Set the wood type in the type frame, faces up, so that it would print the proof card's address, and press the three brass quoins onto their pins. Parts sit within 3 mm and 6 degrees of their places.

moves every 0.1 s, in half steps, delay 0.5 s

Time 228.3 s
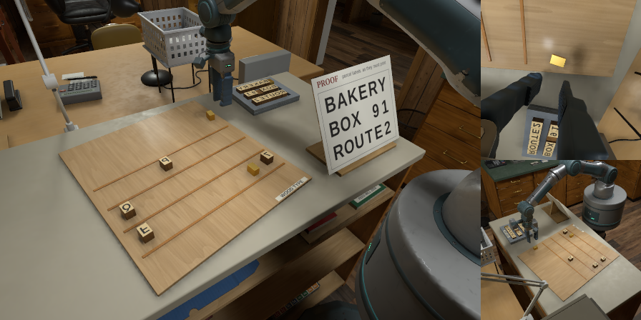C541 R483616451501600500449500586034e541509387

hold
R502510498500502502500
R504520496500504500500
R504526494500504500500
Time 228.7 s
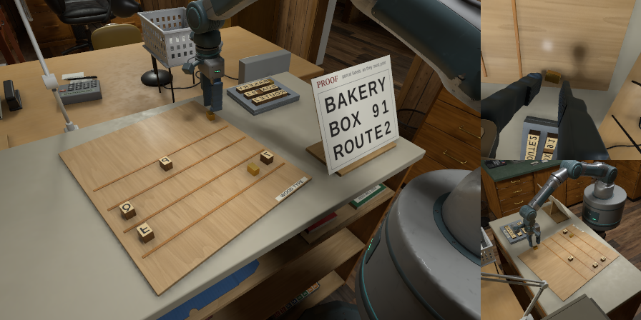C541 R480618449500600500449500586034e539511386

R502524496
R502518496
R504510496
R504502496
hold
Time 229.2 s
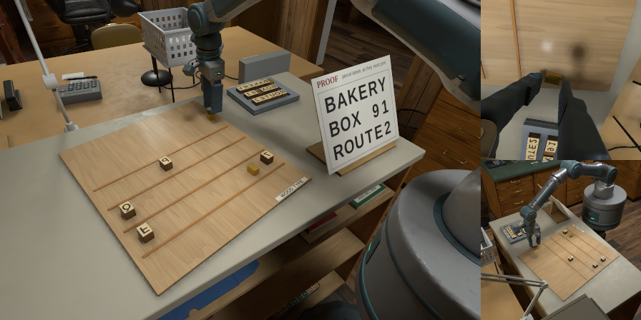C541 R480621449500600500451500587034e539512387

hold
R500498498500500500485
hold
hold
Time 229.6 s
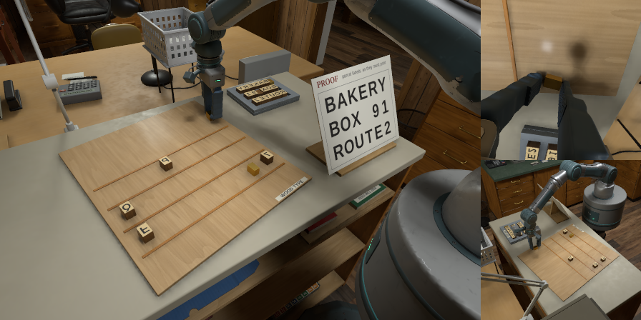C541 R481624449500600500451500587034e539514387

hold
R502492498
R502472498
R506448502
R528442520
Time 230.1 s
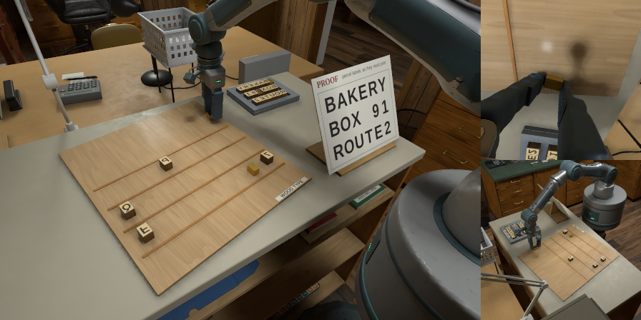C541 R480625449500600500451500587027e539514387

R554454541500498500500
R579470563
R595478577500498500500
R603484585500498500500
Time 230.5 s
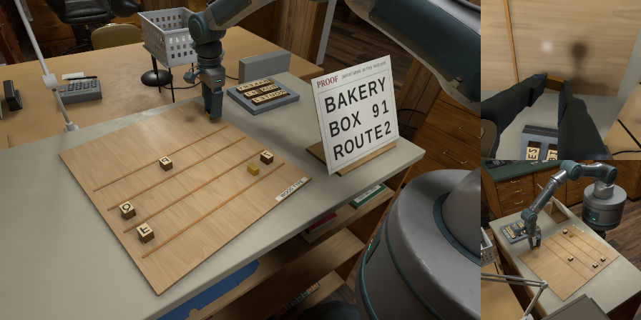C541 R480622449500600500451500587027e539511386

R605488585500496500500
R603492583500496498500
R603496583502496498500
R603500583502496500500
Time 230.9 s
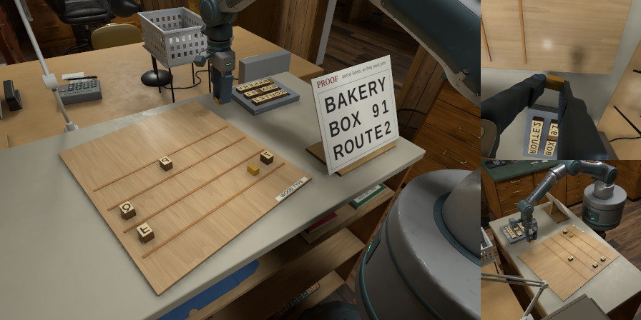C541 R492614458500600500450500587027e548507391

R601502581502496500500
R593504575500496500500
R579508565502496498500
R556516543
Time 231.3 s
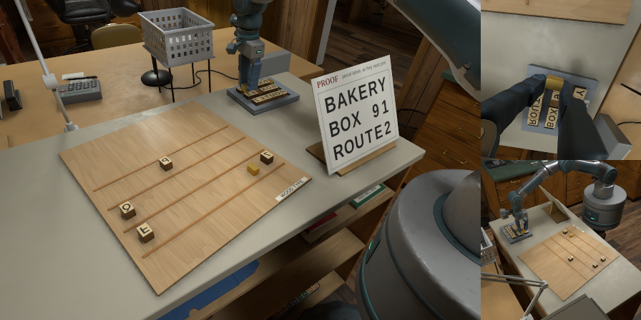C541 R513612475500600499448501585027e558510400

R530522522502498500500
R512516506
hold
hold
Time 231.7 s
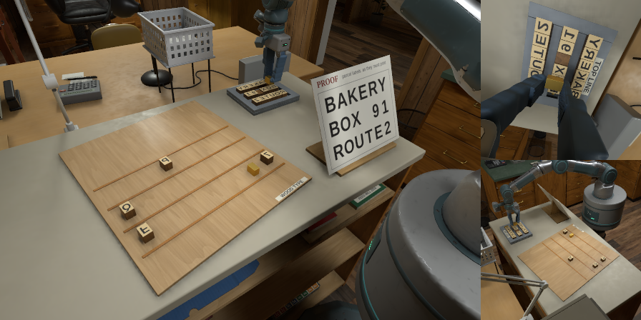C541 R533613492499600499445500584027e568519408

hold
hold
hold
hold
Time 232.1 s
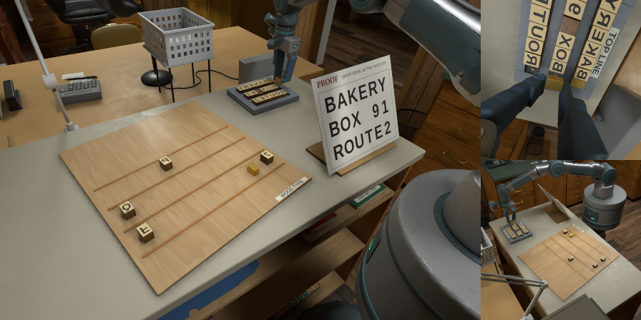C541 R539617497500600500444500583027e570523411

R500496494
R498496492
hold
hold
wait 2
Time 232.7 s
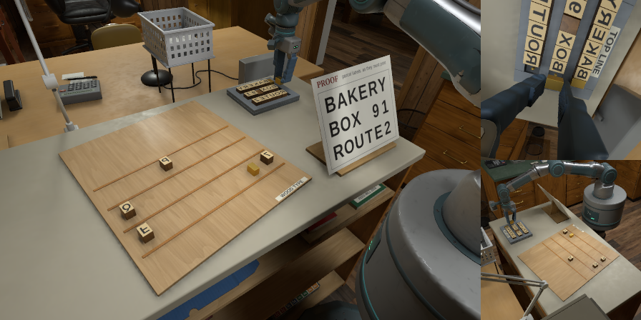C541 R539617497500600500444500583027e570523410

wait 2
R500504494502500500500
R498514494504500502500
R498518494
R500514496
R500512496
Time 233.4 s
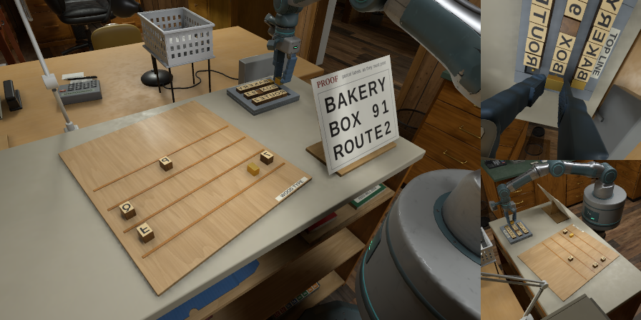C541 R538617496500600500444500583027e570523410

R500512496
hold
hold
R502496496
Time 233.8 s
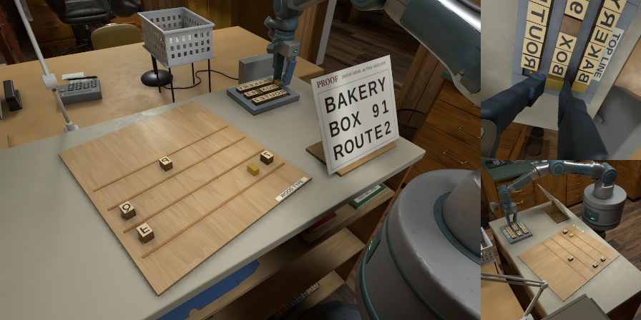C541 R538620496499600502444498583027e570522410

hold
hold
hold
R500498496500500500510
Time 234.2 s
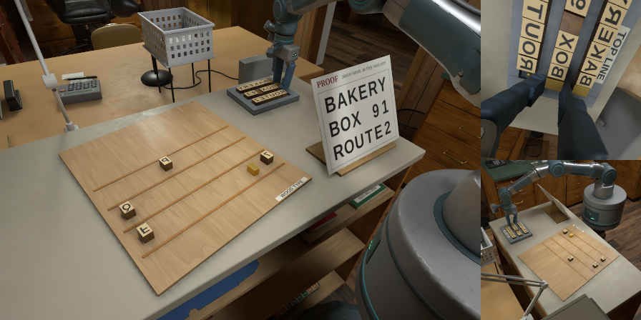C541 R538623496499600502444498583027e570523410

R500498496500500500508
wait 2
R500494496
R500482496
R500470496
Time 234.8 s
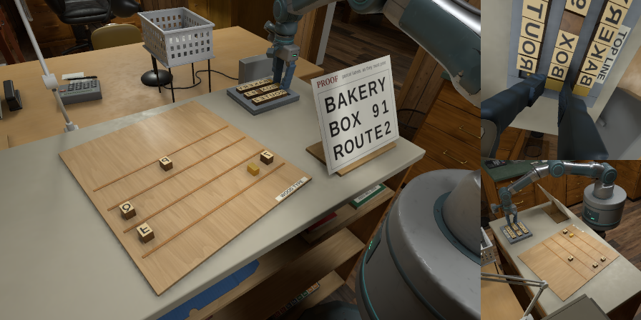C541 R538623496499600502444498583035e570524410

R504472494498500498500
R508482490
R514494482498500498500
R516498474
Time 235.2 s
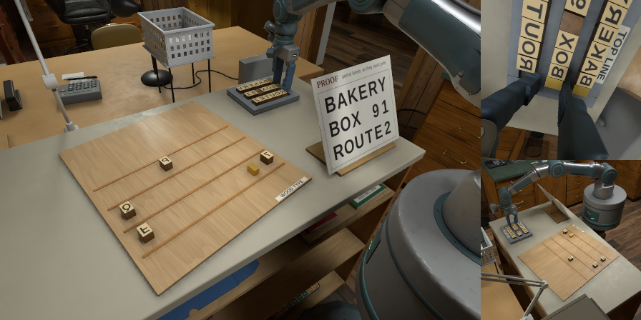C541 R538622496499600501444498583035e570523410

R512506478
R506510488
R502516496
R500516496
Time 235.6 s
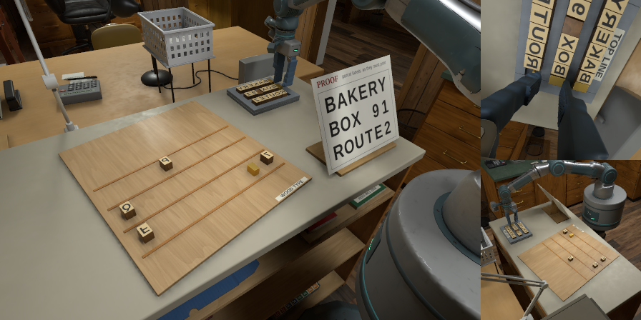C541 R539619494500600500444500583035e570520410

R500518496
R500522496
hold
hold
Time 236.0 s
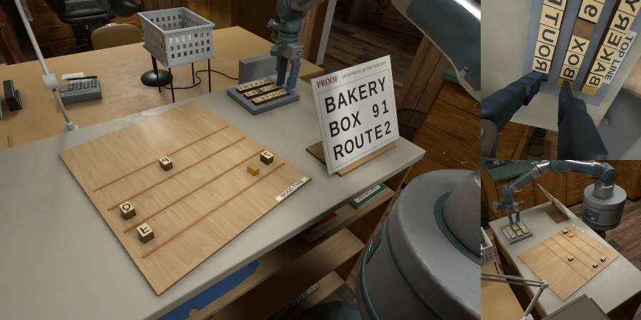C541 R541620492500600500444500583035e571517409

hold
R500496496
R500474496
R500460496
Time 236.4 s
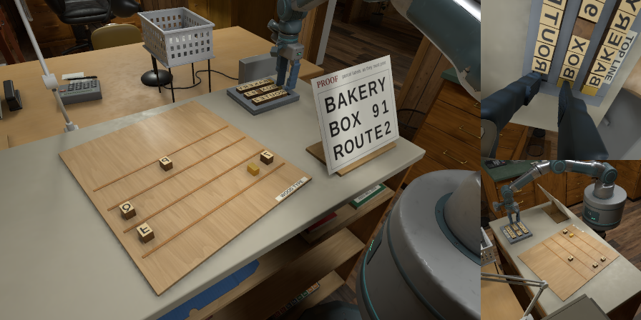C541 R541621492499600501444499583035e571518409

R498458490
R476468470
R451476449500498500500
R427480425500496500500
R419484407500494500500
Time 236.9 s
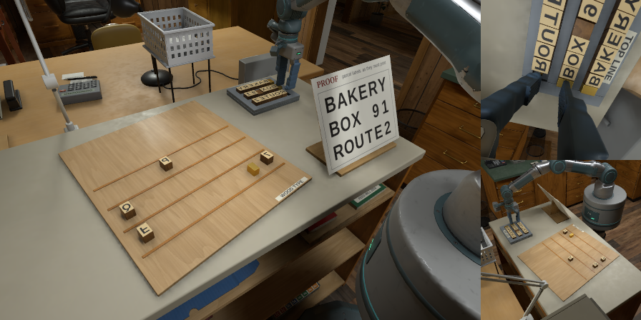C541 R541619492500600500444500583035e571516408

R419488397
R425492393500496500500
R433496387498496500500
R441498383498496500500
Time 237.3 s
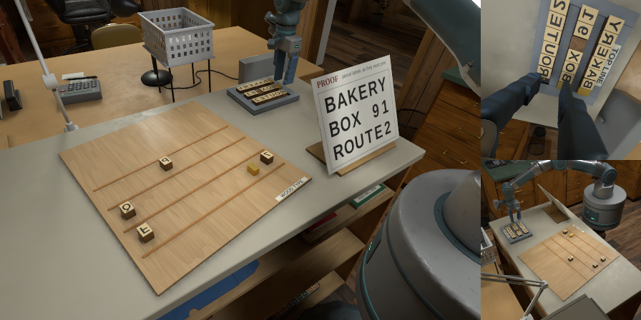C541 R534613486500600500444500583035e567508403

R449498379498496500500
R457500376
R467502372498496500500
R477504370
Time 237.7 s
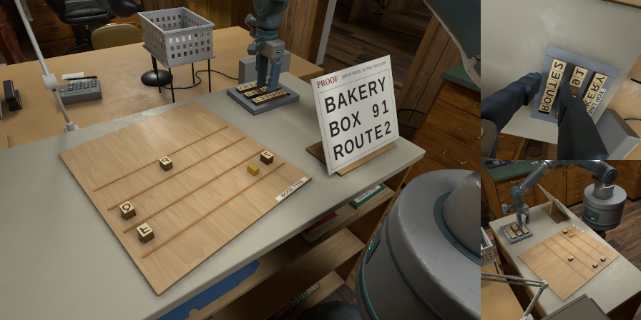C541 R518611466500600501441499581035e559496392

R489506370
R497508370498498500500
R507508370498496500500
R513510374
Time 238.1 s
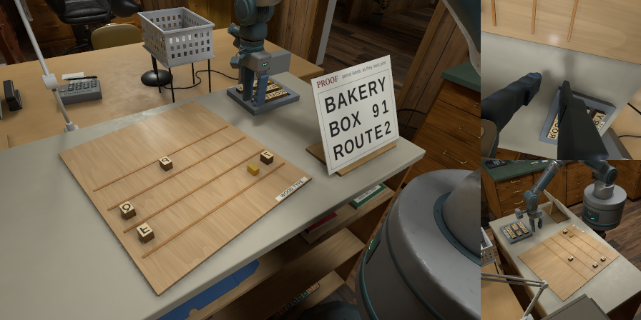C541 R508612442500600501439500579035e554486380

R519512384498496500500
R523514400498496500500
R521512424
R517510446498498500500
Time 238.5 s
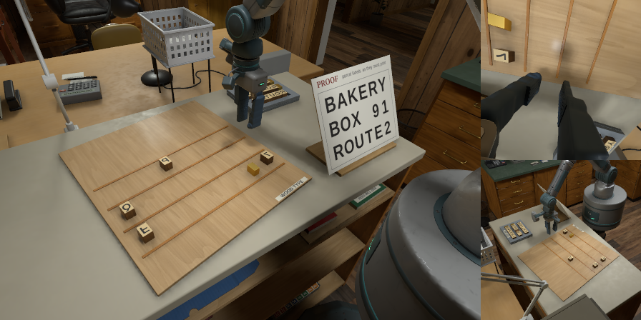C541 R505613416500600501438500578035e552478367

R510506470
hold
hold
hold
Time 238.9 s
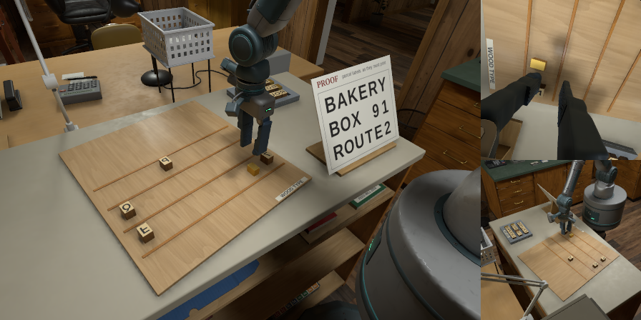C541 R509616393500600501436500576035e552473358

hold
hold
hold
R502498502
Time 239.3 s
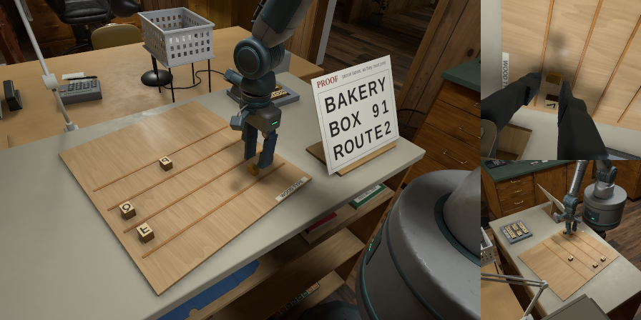C541 R510618388500600500435500576035e552472357

hold
hold
R502498500
hold
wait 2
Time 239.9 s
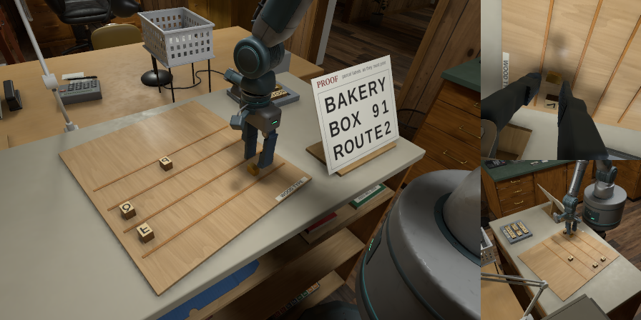C541 R510618388500600500435501576035e552472357

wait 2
R504510498500502500500
R504520498500504500500
R504526498500504500500
R502524498
R504518496
R504512496
hold
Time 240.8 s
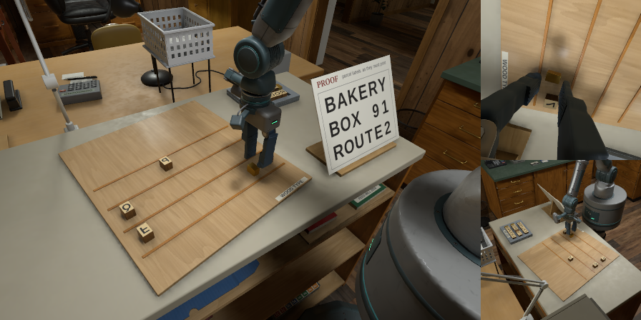C541 R511619389500600500436501577035e551474358

R502500498
hold
hold
R502498500502500500484
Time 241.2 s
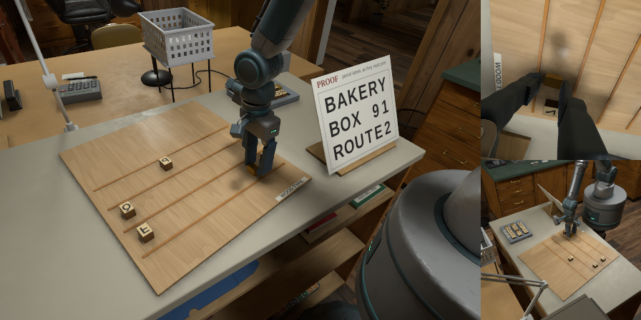C541 R511624388501600500437501577035e549476360

hold
hold
hold
hold
hold
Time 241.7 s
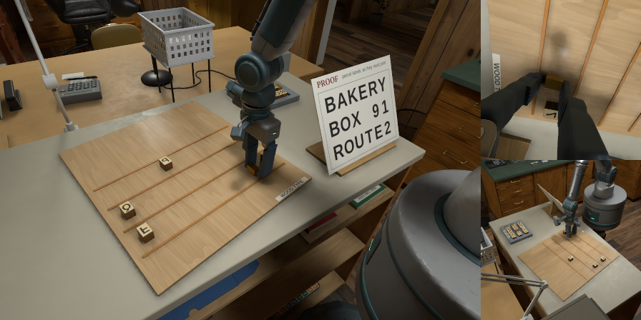C541 R511625388500600500437501577035e548476360

hold
hold
R502484498
R502460498
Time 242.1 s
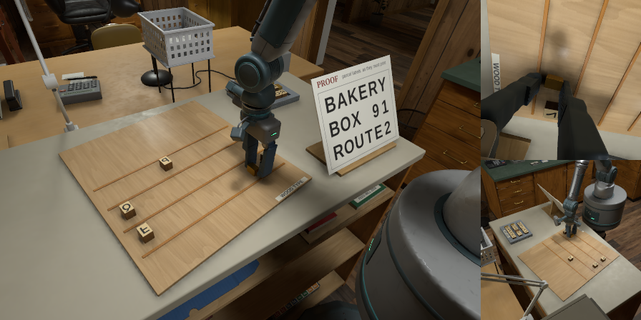C541 R511625388500600500437500577027e548476360

R498446516
R489452548498502502500
R485468582498504500500
R481478608
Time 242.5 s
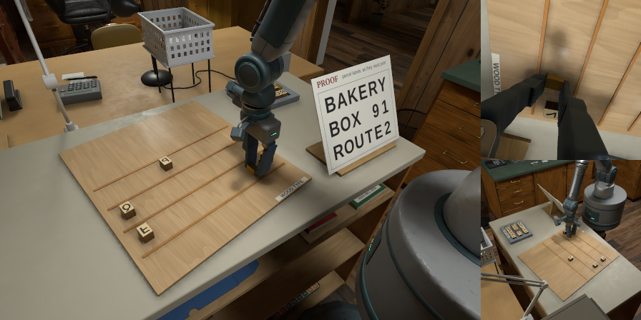C541 R511624388501600500437500577027e549476359

R487482622502502500500
R493484628502502502500
R503488626
R513490626502502500500
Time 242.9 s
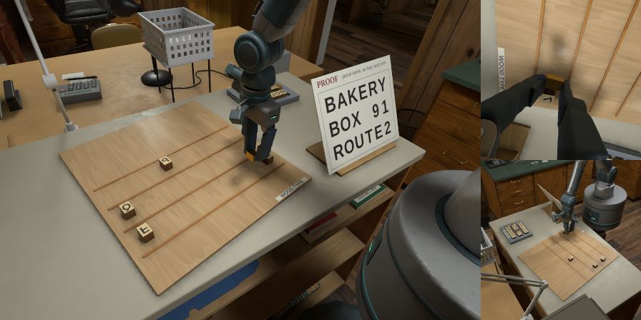C541 R509615397500600499438500578027e553473360

R523492624
R531494624502504500500
R541496620
R551498617
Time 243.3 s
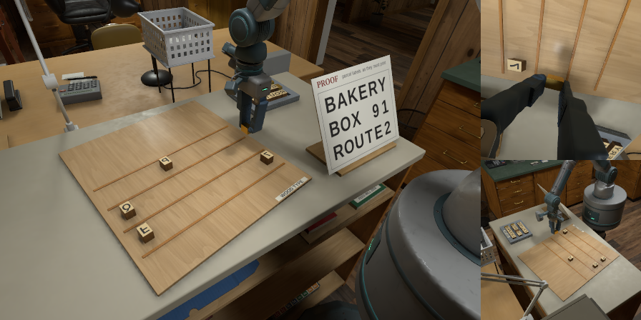C541 R507613422500600499439501579027e554480372

R559498611502502500500
R569500605502504500500
R577500601
R583502595502504500500
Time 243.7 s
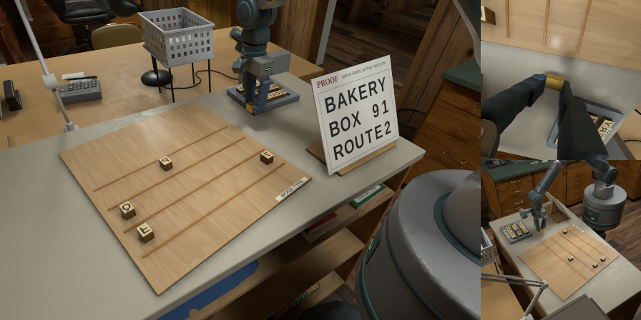C541 R513612447500600499440501580027e557489385

R583504585502504500500
R579506573502504500500
R563510553
R540518530502502498500
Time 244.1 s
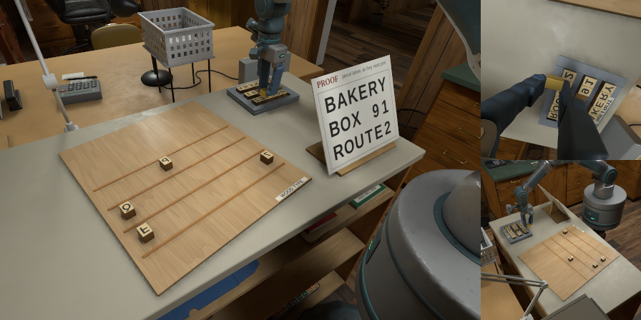C541 R527612469500600499442501581027e564498396

R520518512
R506510502
hold
hold
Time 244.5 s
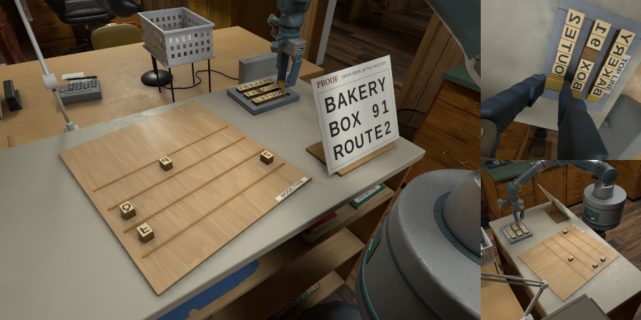C541 R543614485499600499444500583027e572506404

hold
hold
hold
hold
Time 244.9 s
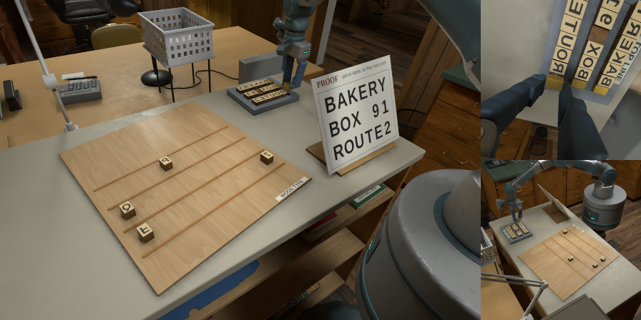C541 R545617487500600500444500583027e573508406

R498496496
hold
hold
R500496496
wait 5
R500504496502500502500
R500514496504500502500
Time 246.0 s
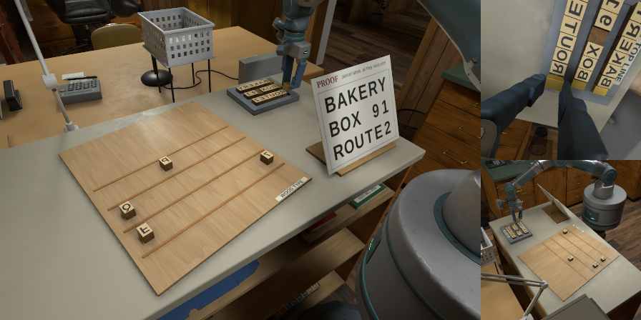C541 R545617486500600500444500583027e573508406

R500518496
R500516496
R498512498
R500512498
hold
R500500496
R500496496
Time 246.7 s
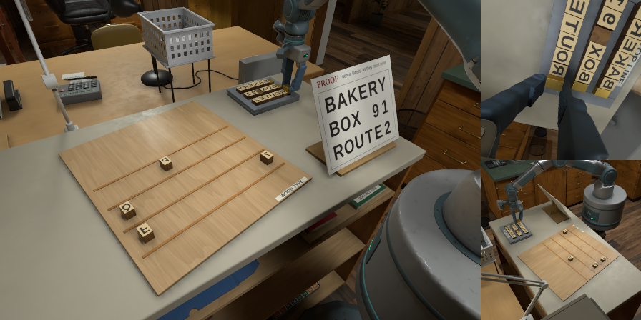C541 R545620486499600501444499583027e573509406

hold
hold
R500496496500500500510
R500496496500500500508
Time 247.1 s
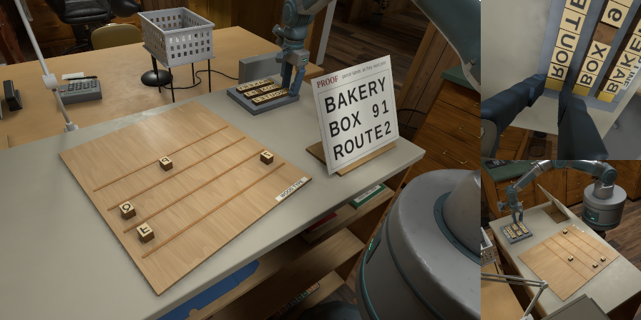C541 R545623486499600501444499583027e573510406

hold
hold
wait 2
R500490498
R500478498
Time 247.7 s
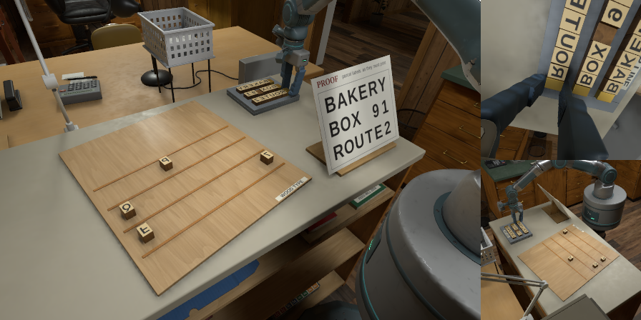C541 R545623486499600501444498583035e573510406

R502470496
R504476492498500500500
R510488484
R514496476498500498500
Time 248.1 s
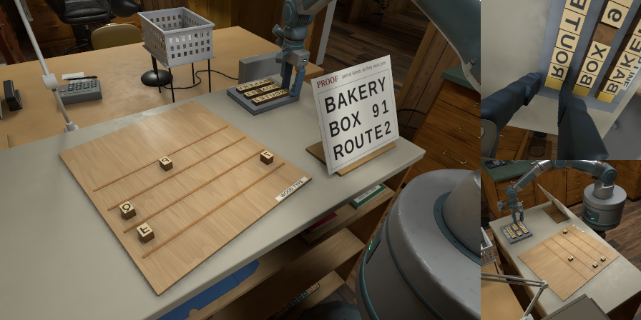C541 R545623486499600501444499583035e573510406

R516502476
R508510484
R504514494
R500516498
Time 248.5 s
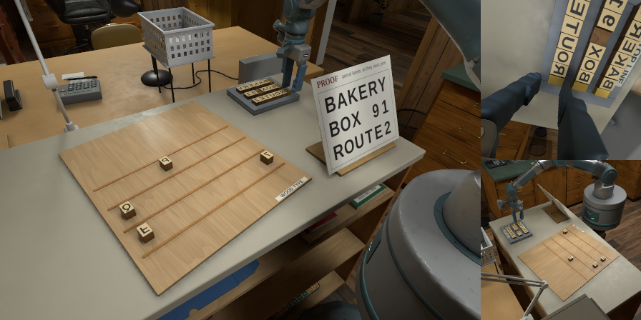C541 R545619485499600500444499583035e573507405

R500518498
R500520498
R500522498
hold
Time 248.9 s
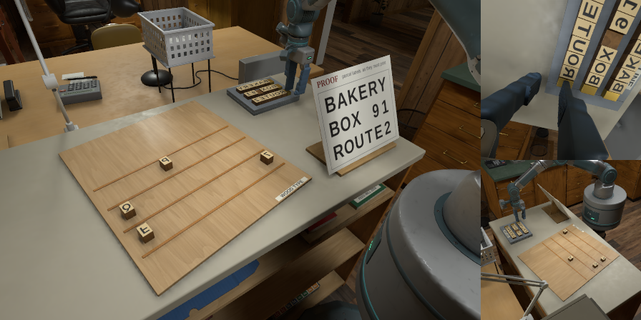C541 R547620482500600500444500583035e574505405

hold
hold
R500492496500500500525
R500462496
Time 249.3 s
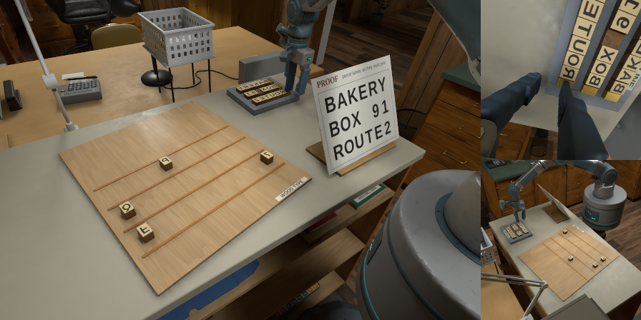C541 R547621482500600500444500583035e574506405

R502432496
R504414490
R506404482
R506400476
R512410462
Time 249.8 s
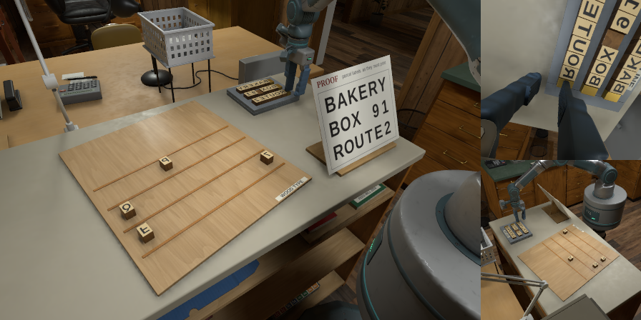C541 R547620482500600500444500583041e574505404

R517432450
R519458450
R514476460
R508490474
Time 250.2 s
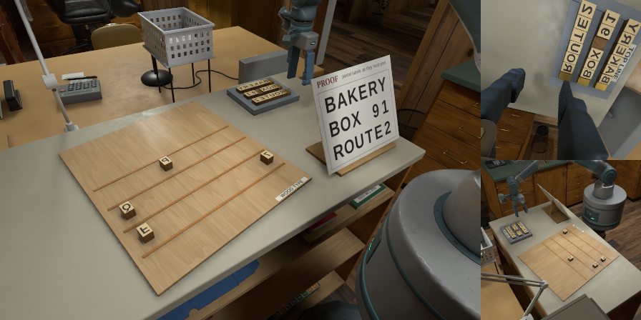C541 R548603481500600501444499583060e576493398

hold
hold
hold
hold
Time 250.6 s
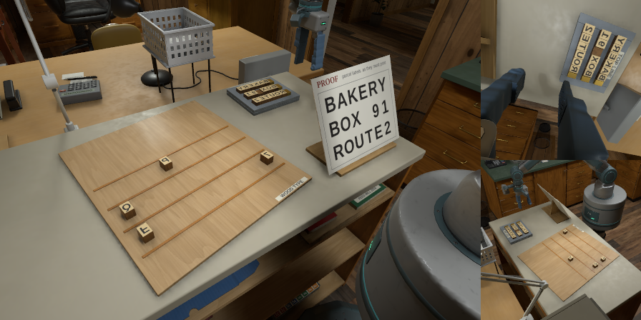C541 R551591472500600501444499583060e579482390

hold
hold
hold
hold
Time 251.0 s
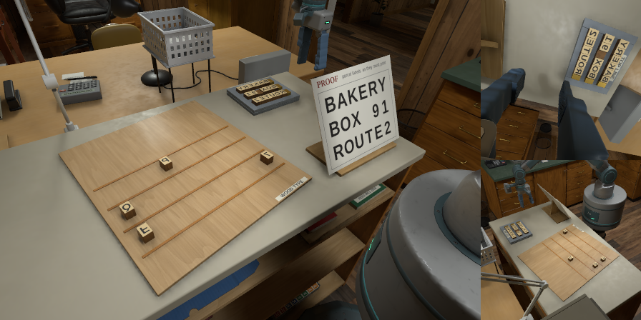C541 R551591470500600500444500583060e579482389

hold
hold
hold
hold
